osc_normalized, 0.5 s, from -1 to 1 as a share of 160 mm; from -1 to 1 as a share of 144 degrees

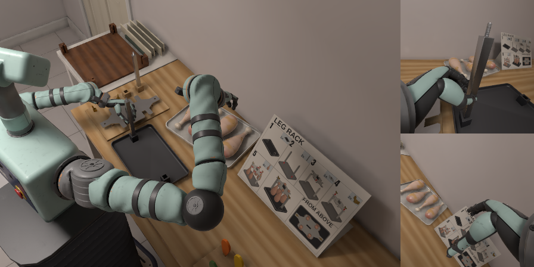R 436 -317 449, 0 0 -100, 100 0 0, 81, tips 13 -10 103, 18 89 104, 3 90 105. L 408 116 128, -16 -79 -60, -98 20 1, 11, tips 13 -26 104, 20 -48 106, 6 -49 105. Base. Camera -155 -769 1262, 47 43 -77, 67 -75 0

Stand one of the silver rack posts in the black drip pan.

[0.000, 0.000, 0.000, 0.000, 0.000, 0.000, -1.00, 0.000, 0.000, 0.000, 0.000, 0.000, 0.000, 0.000, 0.000, 0.000, -0.001, 0.006, -0.081, -0.001, 0.001, 0.002, 1.00, 0.000, 0.000, 0.000, 0.000, 0.000, 0.000, 0.000, 0.000, 0.000, 0.000, 0.000, 0.000]
